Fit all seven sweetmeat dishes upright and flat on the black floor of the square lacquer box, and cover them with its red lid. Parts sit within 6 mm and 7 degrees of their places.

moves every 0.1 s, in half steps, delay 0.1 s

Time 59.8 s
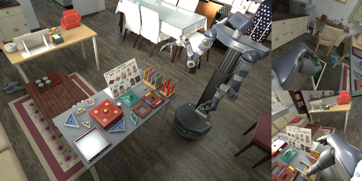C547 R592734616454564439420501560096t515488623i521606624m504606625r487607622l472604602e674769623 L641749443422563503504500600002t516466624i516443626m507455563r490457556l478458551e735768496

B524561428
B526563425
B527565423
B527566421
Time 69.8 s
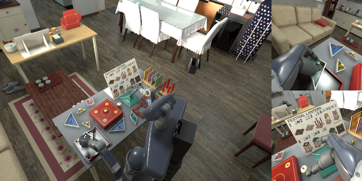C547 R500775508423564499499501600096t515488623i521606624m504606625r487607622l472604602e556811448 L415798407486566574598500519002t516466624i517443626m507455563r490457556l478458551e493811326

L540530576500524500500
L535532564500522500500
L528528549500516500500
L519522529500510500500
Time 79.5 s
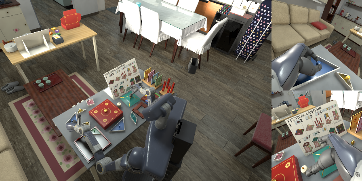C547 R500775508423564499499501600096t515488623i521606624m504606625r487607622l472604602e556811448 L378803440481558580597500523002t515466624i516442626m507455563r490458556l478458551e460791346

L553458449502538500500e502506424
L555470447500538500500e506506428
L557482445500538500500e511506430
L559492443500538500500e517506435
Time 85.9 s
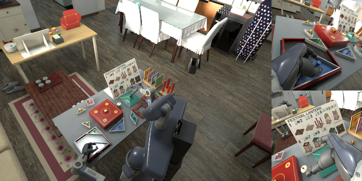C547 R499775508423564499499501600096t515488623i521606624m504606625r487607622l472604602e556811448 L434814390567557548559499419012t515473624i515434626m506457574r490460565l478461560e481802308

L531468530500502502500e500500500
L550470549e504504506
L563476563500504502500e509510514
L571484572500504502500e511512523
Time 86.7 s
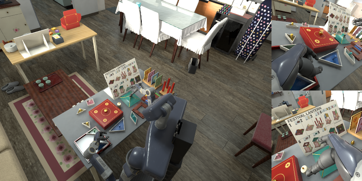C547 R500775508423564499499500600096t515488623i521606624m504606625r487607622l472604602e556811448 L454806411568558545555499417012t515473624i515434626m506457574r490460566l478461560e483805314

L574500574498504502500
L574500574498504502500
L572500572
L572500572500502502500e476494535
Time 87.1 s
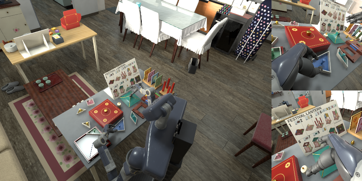C547 R500775508423564499499501600096t515488623i521606624m504606625r487607622l472604602e556811448 L472806429569560541552499415012t515473624i515434626m506457574r490460566l478461560e482806320

L572500572500504504500e468490540
L571500572e469488551
L572500574500502502500
L572502574500504502500
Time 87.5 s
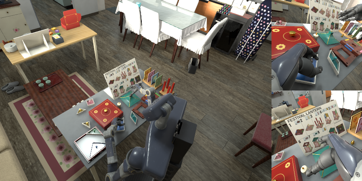C547 R500775508424564499499501600096t515488623i521606624m504606625r487607622l472604602e556811448 L488806445569562539549499413012t515473624i515434626m506457574r490460566l478461560e475804330

L571506572500504502500
L565512565500502502500
L555516555502500502500
L538516538502500502500
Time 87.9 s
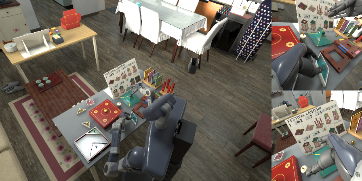C547 R500775509423564499499501600096t515488623i521606624m504606625r487607622l472604602e556811448 L503808461569563536546499411012t515473624i515434626m506457574r490460566l478461560e472801345

L517514519500500502500
L504510506
hold
L500500498
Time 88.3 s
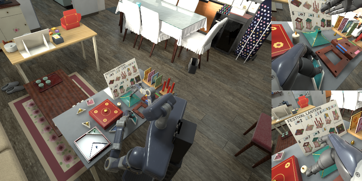C547 R500775509423564499499501600096t515488623i521606624m504606625r487607622l472604602e556811448 L509811467569563535546500411012t515473624i515434626m506457574r490460566l478461560e472800350

hold
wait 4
L500500496
hold
hold
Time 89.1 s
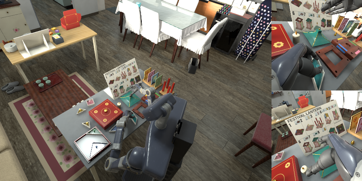C547 R500775509423564499499501600096t515488623i521606624m504606625r487607622l472604602e556811448 L508811467569563536546500411012t515473624i515434626m506457574r490460566l478461560e473800350

L500498498
hold
L502504496
L504512494502502500500
L504518496e500502494
L502520496t500495500i501506500e500500494
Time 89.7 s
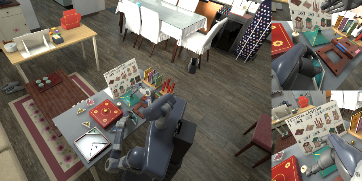C547 R500775509423564499499501600096t515488623i521606624m504606625r487607622l472604602e556811448 L509813466569563535545501411012t515473624i515434626m506457574r490460566l478461560e473801349

L500518496e502502496
L500512498t500495500i501507500
Lt500495500i501507500
L502500498t499500500i501506500
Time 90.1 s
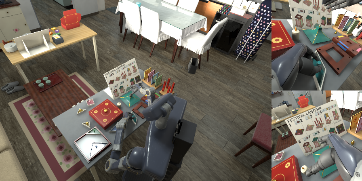C547 R500775509423564499499501600096t515488623i521606624m504606625r487607622l472604602e556811448 L509816466569563535545501411005t515468625i516440626m506457574r490460566l478461560e473801348

Lt500499499i500503499
Lt500494498i500506497m500500499r500500499l501500499
Lt501489497i501509496m500500497r500500497l501500497
Lt501487496i502511496
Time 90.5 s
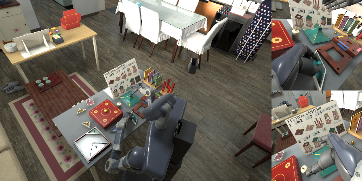C547 R500775509423564499499501600096t515488623i521606624m504606625r487607622l472604602e556811448 L509816466569563535545501411003t515468624i516442625m506456574r490460566l479461559e474801348

Lm500500497r500500497
L498490496m500500497r500500497l501500497
L494480494500496500500t501489497m500500497
L485462487500488500500m500500497r500500497
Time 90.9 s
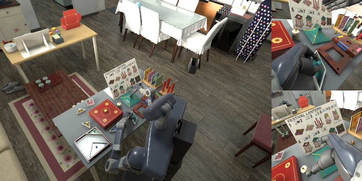C547 R500775509423564499499501600096t515488623i521606624m504606625r487607622l472604602e556811448 L509815466569563536546501411002t515466624i516442625m506456570r490460562l479461556e473801348

L471448479500482500500m500500497r500500497l500500498
L456438468500474500500
L446432461500466500500m500500497r500499498l500499498
L442430459500462500500
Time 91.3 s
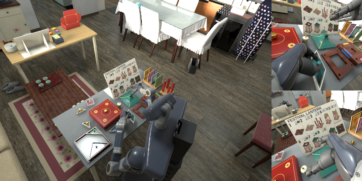C547 R500775509423564499499501600096t515488623i521606624m504606625r487607622l472604602e556811448 L501804461562563547560500420002t515467624i516442625m506456567r490461559l479461553e475803345

L442428461500462500500m500500497r500499499e500502492
L442428461500464500500r499499499l500499499
L440430459500464500500
L438438457500462500500m500499499r499499499
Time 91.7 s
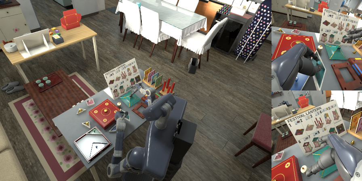C547 R500775509423564499499501600096t515488623i521606624m504606625r487607622l472604602e556811448 L487788454547563562580500440002t515467624i516442625m506456564r490459557l479459552e477804342

L434450457500462500500
L428468452500462500500r500499499l500499499
L422484450498462500500e501502484
L421494448498464500500e503504480
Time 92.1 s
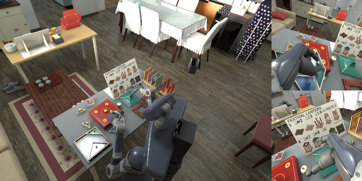C547 R500775509423564499499501600096t515488623i521606624m504606625r487607622l472604602e556811448 L471780444527562573594500466003t515467624i516442625m506455563r490459556l478459551e476804342

L419498448500464502500r500498499e507506480
L419500448500462502500
L419500448500462500500
L420506450500462500500
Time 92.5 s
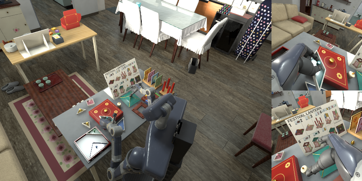C547 R500775508423564499499501600096t515488623i521606624m504606625r487607622l472604602e556811448 L452779433505563578600500493003t515467624i516442625m506455563r490457556l478458551e478805338

L422514452498462500500
L426528454498462500500
L430542456500462502500
L434552459500462502500e531514484
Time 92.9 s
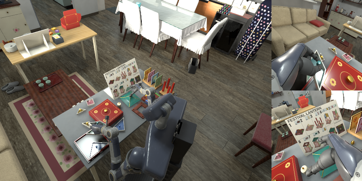C547 R500775508423564499499501600096t515488623i521606624m504606625r487607622l472604602e556811448 L434784423483563576598500522003t515467624i516442625m506455563r490457556l478458551e481807336

L436556459500462500500e525510487
L434558459500462500500e520508493
L436558461500462500500e512504497
L444554465500468500500
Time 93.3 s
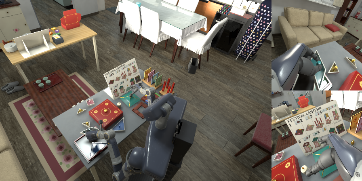C547 R500775508423564499499501600096t515488623i521606624m504606625r487607622l472604602e556811448 L418797414463563568588500548003t515467624i516442625m506455563r490457556l478458551e487809333

L455546472500474500500
L473532483500482500500
L488520491
L496508494500496502500
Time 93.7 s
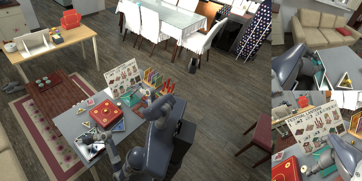C547 R499775508423564499499501600096t515488623i521606624m504606625r487607622l472604602e556811448 L409806409452563561578500562003t515467624i516442625m506455563r490457556l478458551e488810333

Lt502489496
L502498500500500500500
hold
L502498498
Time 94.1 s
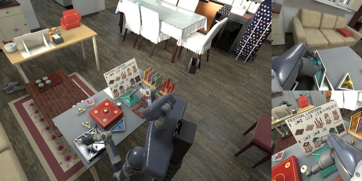C547 R500775508423564499499501600096t515488623i521606624m504606625r487607622l472604602e556811448 L409806409451563560578500563003t515466624i516442625m506455563r490457556l478458551e489810333

L502500500500500498500
L502502502502498496500
L502502502
L502506500
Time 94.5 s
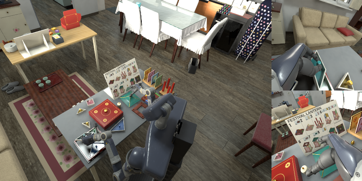C547 R500775508423564499499501600096t515488623i521606624m504606625r487607622l472604602e556811448 L409807409452563560577499564003t515466624i516442625m506455563r490457556l478458551e488809334

L502512498
L502518498
L502518498
L500518498
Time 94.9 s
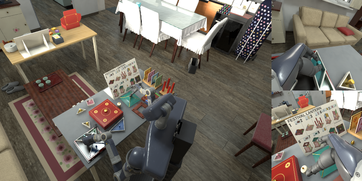C547 R500775508423564499499501600096t515488623i521606624m504606625r487607622l472604602e556811448 L409810410452563560577498564003t515466624i516442625m506455563r490457556l478458551e489810333

L498516500
L496510504
L496504502
L498502500
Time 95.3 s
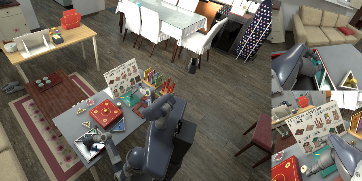C547 R500775508423564499499501600096t515488623i521606624m504606625r487607622l472604602e556811448 L408813410452563560577499564003t515466624i516442625m506455563r490457556l478458551e490810333

L502502498
hold
hold
hold
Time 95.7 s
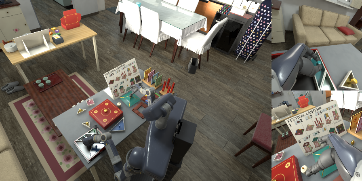C547 R500775508423564499499501600096t515488623i521606624m504606625r487607622l472604602e556811448 L408814410452563560577498564003t515466624i516442625m506455563r490457556l478458551e490810333

Lt501494499i500506498
Lt500499500i500501500
Lt500502500i500498500
Lt500502500i500497500
Lt501504500i500496500
Lt500505500i499493500m500500502r500501502l500501501
Lt500503500m500499504r500504504l501503503
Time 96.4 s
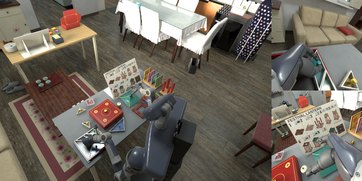C547 R500775508423564499499501600096t515488623i521606624m504606625r487607622l472604602e556811448 L408814410452563560577498564008t515470624i516439626m506455563r490457556l478458551e490810333

Lm500500505r500501505l500501504
Lm500501508r500501503l500501503
Lr500500506l500501506
Lm500501504
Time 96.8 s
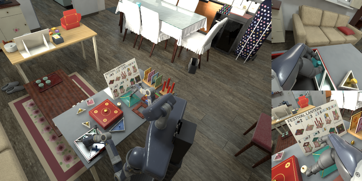C547 R500775508423564499499501600096t515488623i521606624m504606625r487607622l472604602e556811448 L408814410452563560577498564013t515473624i515433626m506455568r490459560l478460554e490810333

Lm500500502r500501505
Lm500500502r500500502
hold
hold
L500490500
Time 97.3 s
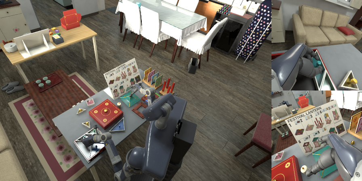C547 R500775508423564499499501600096t515488623i521606624m504606625r487607622l472604602e556811448 L408814410452563560577498564013t515473624i515433626m507456574r490460566l478461559e490810333

L500480508500498500500
L501470526498494498500
L500466548496488496500
L498468570494482496500
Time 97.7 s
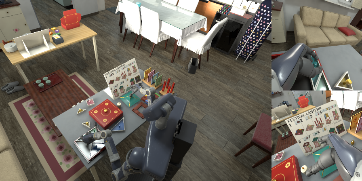C547 R500775508423564499499501600096t515488623i521606624m504606625r487607622l472604602e556811448 L408810413451564559576498565013t515472624i515433626m507456574r490460566l478461559e486809336

L498478586492478496500
L499490594492476496500e442434611
L499500594494476494500e464430612
L500510580496480496500e489436600
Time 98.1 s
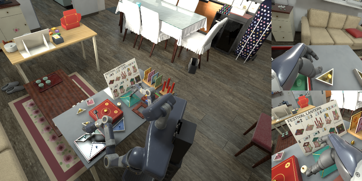C547 R499775509424564499499501600096t515488623i521606624m504606625r487607622l472604602e556811448 L407806431445568547565500576013t515472624i515433626m507456574r490460566l478461559e471797356

L501518560496486496500
L500518534496492496500
L501512512498496498500
L500506500
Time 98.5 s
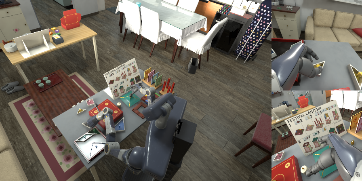C547 R500775509423564499499501600096t515488623i521606624m504606625r487607622l472604602e556811447 L407809445442572538555500584013t515472624i515433626m507456574r490460566l478461559e470786374

hold
hold
hold
L502506498
L502514498
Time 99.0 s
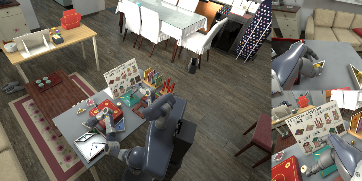C547 R500775509423564499499501600096t515488623i521606624m504606625r487607622l472604602e556811447 L406810445442572538555500584013t515472624i515433626m507456574r490460566l478461559e470785374

L502520498
L500520498t500497501i500505500
L500516498t500496500i500506500
L502512498t500496500i500506500
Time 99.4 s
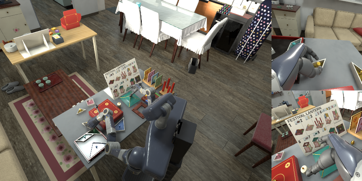C547 R500775509423564499499501600096t515488623i521606624m504606625r487607622l472604602e556811447 L407814445442572538555500584012t515472624i515434626m507456574r490460566l478461559e471786374

L502506498t500495500i501506500
Lt500496500i501506500
Lt500496500i501506500
Lt500498499i500504499
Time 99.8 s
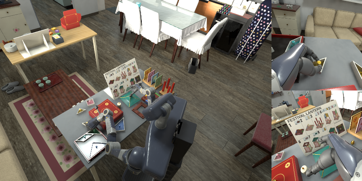C547 R500775509423564499499501600096t515488623i521606624m504606625r487607622l472604602e556811447 L407816445442572538555500584004t515468625i516441626m506456574r490460566l478461559e471786374

Lt500493498i501508497m500500498r500500498l501499499
Lt501491497i502509496m500500497r500500497l501499497
L500498498
L500490496t501489497i502509497m500500497r500500497
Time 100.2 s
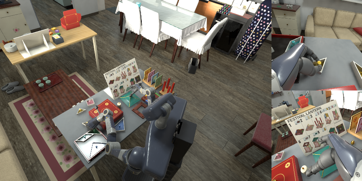C547 R500775509423564499499501600096t515488623i521606624m504606625r487607622l472604602e556811447 L407816445442572538555500584003t515468625i516442626m506456573r490460565l479461559e471786374

L500482496502502502500i501510497m500500497r500500497l501500498
L502472492502510502500t501490497m500500497l501500498
L505466486500518500500m500500497r500500497l500500498
L503464480500526500500m500500497l500500498
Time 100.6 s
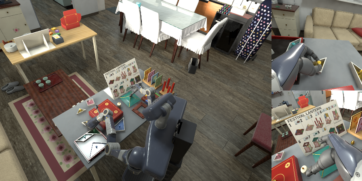C547 R500775509423564499499501600096t515488623i521606624m504606625r487607622l472604602e556811447 L407813445442571540557500582003t515466624i516442626m507456569r490460561l479460555e471787372

L503464478500534500500
L505462476500536500500m500500497r500499498l500499498
L505462476500536500500
L503462476500538500500e491518443
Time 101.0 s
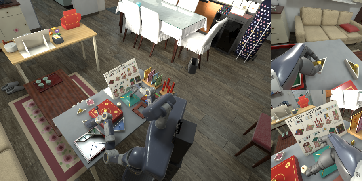C547 R500775508423564499499501600096t515488623i521606624m504606625r487607622l472604602e556811447 L408805441453572552575500566003t515467624i516442626m507456566r490460559l479460553e469794360

L503462476500538502500m500499498r499499498l500499499
L503464478500536502500
L503464478500536500500
L503464476500536500500r500498499l500499499
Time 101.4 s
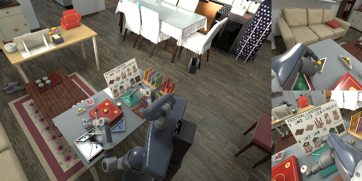C547 R500775508423564499499501600096t515488623i521606624m504606625r487607622l472604602e556811448 L409797437469572563590501543003t515466624i516442626m507455563r490458556l478459552e468797349

L505468474502538500500
L508480468502538500500
L508488464500536500500e502506452
L508494460500536500500
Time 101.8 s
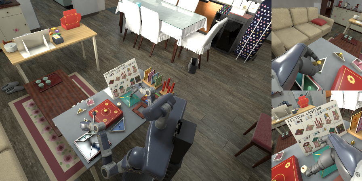C547 R500775509423564499499501600096t515488623i521606624m504606625r487607622l472604602e556811448 L411791432488572569599501516003t515466624i516442626m507455563r490457556l478458551e469799340

L510498460500538500500
L510498460500538500500
L510498460500536500500
L510504462500536500500
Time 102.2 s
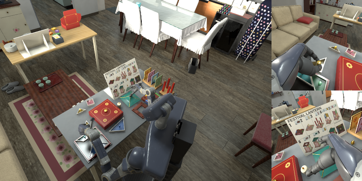C547 R500775508423564499499501600096t515488623i521606624m504606625r487607622l472604602e556811448 L414790424507572569599501488003t515466624i516442626m507455563r490457556l478458551e470801330

L508510464500538500500
L508518468500538500500
L507524472500538500500
L507526474500538500500
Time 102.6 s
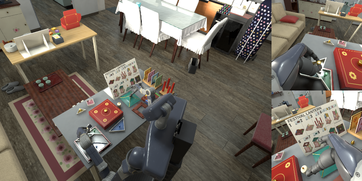C547 R500775508423564499499501600096t515488623i521606624m504606625r487607622l472604602e556811448 L416793416526572564592501461003t515466624i516442626m507455563r490457556l478458551e471801324

L505528474500538500500
L505528476500536500500
L507528476500536502500
L507528478500532502500e482486491
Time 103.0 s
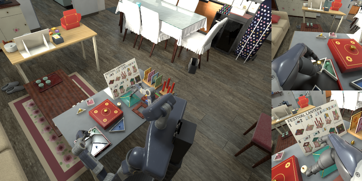C547 R499775508423564499499501600096t515488623i521606624m504606625r487607622l472604602e556811448 L418799410543572554578501437003t515466624i516442626m507455563r490457556l478458551e470799321

L505526484500526500500
L502522490500516500500
L502514494500508500500
hold
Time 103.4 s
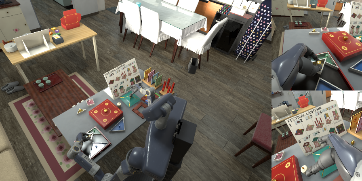C547 R499775508423564499499501600096t515488623i521606624m504606625r487607622l472604602e556811448 L419805407552572545564501423003t515466624i516442626m507455563r490457556l478458551e467797320

hold
L502500500
hold
hold
hold
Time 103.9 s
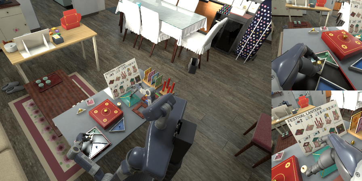C547 R499775508423564499499501600096t515488623i521606624m504606625r487607622l472604602e556811448 L419806406553572544563501423003t515466624i516442626m507455563r490457556l478458551e467797320

hold
L504498500
hold
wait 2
L500504498498500500500
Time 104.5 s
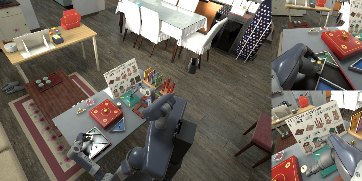C547 R499775508423564499499501600096t515488623i521606624m504606625r487607622l472604602e556811448 L419806407553572544563501423003t515466624i516442626m507455563r490457556l478458551e467797320

L500510498498500498500
L500516498
L500520500
L502520500
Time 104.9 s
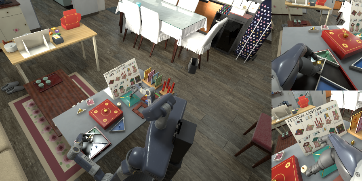C547 R499775508423564499499501600096t515488623i521606624m504606625r487607622l472604602e556811448 L419809406554572544563500423003t515466624i516442626m507455563r490457556l478458551e467797321

L502518498
L500516498
L498512500
L498506502
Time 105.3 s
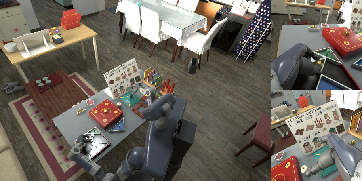C547 R499775508423564499499501600096t515488623i521606624m504606625r487607622l472604602e556811448 L419813406554572544563500423003t515466624i516442626m507455563r490457556l478458551e469798321

L500502500
hold
hold
hold
Lt501495499i501505499
